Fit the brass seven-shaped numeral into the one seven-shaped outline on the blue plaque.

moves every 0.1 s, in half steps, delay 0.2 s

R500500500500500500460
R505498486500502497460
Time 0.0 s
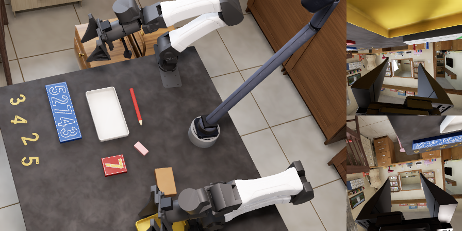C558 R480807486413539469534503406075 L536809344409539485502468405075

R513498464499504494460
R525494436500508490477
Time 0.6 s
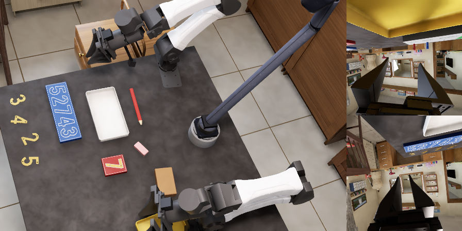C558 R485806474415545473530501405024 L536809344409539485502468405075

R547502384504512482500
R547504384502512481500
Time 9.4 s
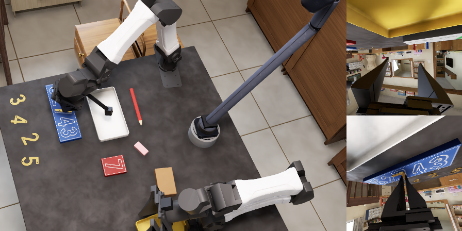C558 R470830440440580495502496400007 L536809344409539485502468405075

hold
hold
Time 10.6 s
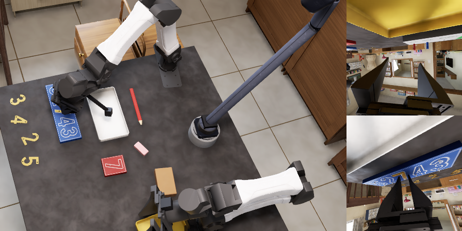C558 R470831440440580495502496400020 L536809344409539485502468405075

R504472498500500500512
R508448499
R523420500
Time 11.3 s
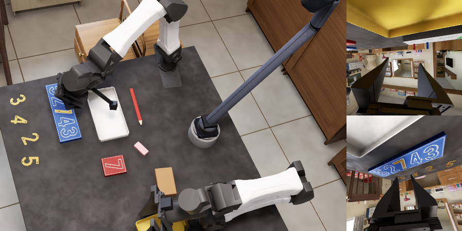C558 R474818440440580495502496400032 L536809344409539485502468405075

R535460504
R522474502
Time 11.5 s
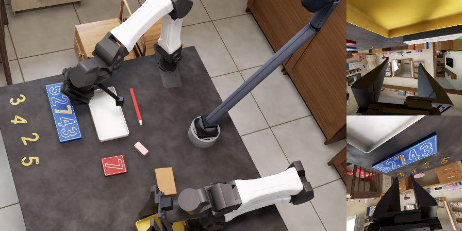C558 R478812440440580495502496400032 L536809344409539485502468405075

hold
hold
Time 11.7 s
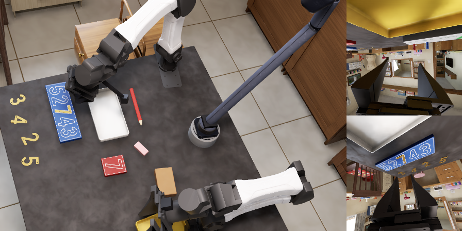C558 R481810441440580496502496400032 L536809344409539485502468405075

hold
hold
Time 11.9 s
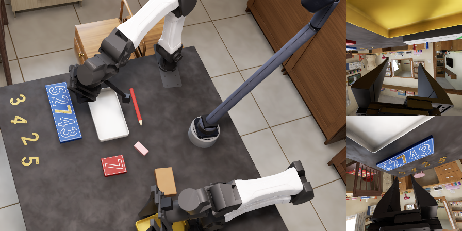C558 R482809441440580496502496400032 L536809344409539485502468405075

hold
hold
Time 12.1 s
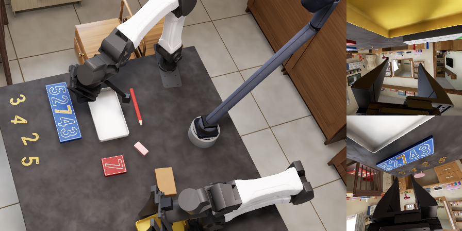C558 R482809441440580496502496400032 L536809344409539485502468405075

hold
hold
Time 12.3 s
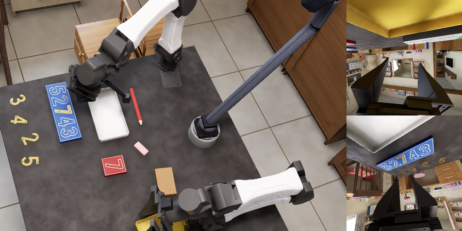C558 R482809441440580496502496400032 L536809344409539485502468405075

hold
hold
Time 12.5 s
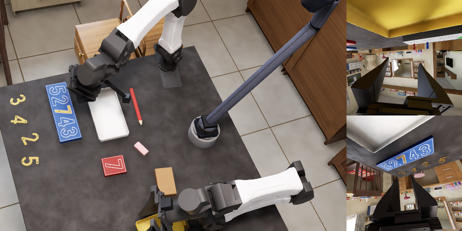C558 R482809441440580496502496400032 L536809344409539485502468405075

done
